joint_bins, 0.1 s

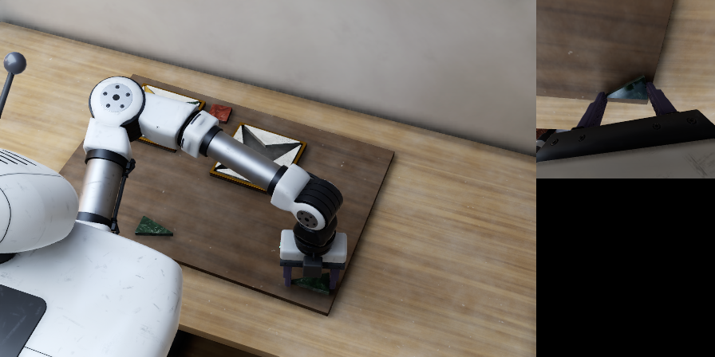R joints -19 107 92 121 76 80 -117, 543 -278 42, 0 1 -100, 28 -96 -1, 69. Torso joints 596. Base. Camera -225 -464 1279, 60 21 -77, 34 -94 1

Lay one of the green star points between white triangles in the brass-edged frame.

120 129 126 127 126 130 132 141 128 128 128 128
